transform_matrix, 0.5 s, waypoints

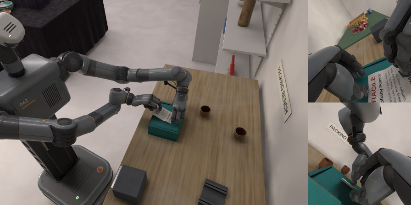R 503 347 116, 65 22 -72, 68 25 69, 21, tips 17 26 123, 25 63 125, 6 63 124, -13 40 66. L 608 342 96, 4 -30 -95, -41 87 -28, 22, tips 16 -29 123, 25 -67 125, 6 -67 124, -13 -40 67. Base. Camera 871 -308 941, -35 60 -72, 86 50 0
right matrix: -0.332 0.680 0.654 0.503 0.943 0.249 0.220 0.347 -0.014 0.690 -0.724 0.116; gripper: 0.021; thumb: 0.017 0.026 0.123; index: 0.025 0.063 0.125; middle: 0.006 0.063 0.124; ring: -0.013 0.040 0.066
left matrix: -0.912 -0.409 0.035 0.608 -0.401 0.867 -0.296 0.342 0.090 -0.284 -0.955 0.096; gripper: 0.022; thumb: 0.016 -0.029 0.123; index: 0.025 -0.067 0.125; middle: 0.006 -0.067 0.124; ring: -0.013 -0.040 0.067
base: 0.000 0.000 0.000

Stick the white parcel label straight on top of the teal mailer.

right matrix: -0.331 0.683 0.652 0.477 0.944 0.250 0.218 0.317 -0.014 0.687 -0.727 0.122; gripper: 0.019; thumb: 0.017 0.028 0.123
left matrix: -0.912 -0.409 0.032 0.608 -0.400 0.867 -0.299 0.342 0.094 -0.285 -0.954 0.090; gripper: 0.032; thumb: 0.014 -0.019 0.124
base: 0.000 0.000 0.001
